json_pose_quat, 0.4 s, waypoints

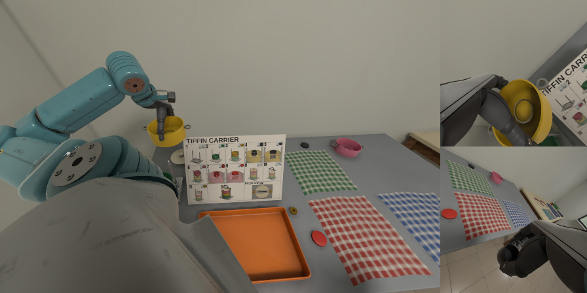R 424 -241 202, 0 0 -100, 100 0 0, 37, tips 16 19 124, 21 71 126, 4 70 125. L 197 532 331, -4 -7 -100, -55 -83 8, 96, tips 16 24 117, 21 -111 120, 4 -109 125. Base. Head 55 42. Camera 102 69 631, 43 61 -67, 82 -57 0
{"right": {"position": [0.424, -0.241, 0.202], "rotation": [0.000, 0.707, 0.707, 0.000], "gripper": 0.037, "thumb": [0.016, 0.019, 0.124], "index": [0.021, 0.071, 0.126], "middle": [0.004, 0.070, 0.125]}, "left": {"position": [0.197, 0.532, 0.331], "rotation": [0.038, 0.957, -0.287, -0.012], "gripper": 0.096, "thumb": [0.016, 0.024, 0.117], "index": [0.021, -0.111, 0.120], "middle": [0.004, -0.109, 0.125]}, "base": [0.000, 0.000, 0.000], "head": [0.959, 0.733]}

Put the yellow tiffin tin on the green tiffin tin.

{"right": {"position": [0.425, -0.241, 0.202], "gripper": 0.022, "thumb": [0.016, 0.036, 0.120], "index": [0.021, 0.060, 0.123], "middle": [0.005, 0.065, 0.123]}, "left": {"position": [0.220, 0.523, 0.331], "rotation": [0.037, 0.950, -0.309, -0.014], "thumb": [0.013, 0.007, 0.122], "index": [0.020, -0.092, 0.125], "middle": [0.005, -0.090, 0.127]}, "base": [-0.002, 0.000, 0.037], "head": [0.957, 0.734]}
